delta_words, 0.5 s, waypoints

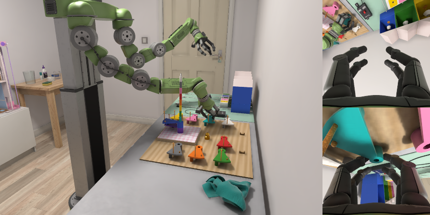R 295 488 1310, 41 82 40, -70 0 72, 28, tips 18 -21 147, 18 22 147, -18 21 147, -18 -21 147. L 322 139 1603, 46 71 -54, 76 0 65, 43, tips 18 30 147, 18 -29 146, -18 -30 147, -18 30 146. Base. Camera 1310, 0 31 95, 100 1 0

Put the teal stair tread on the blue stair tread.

R right 0 close 1t501499500i500499500m500491500r500510500 L right 0 tipaway 0i500500500m500500500r500500500 B500500500
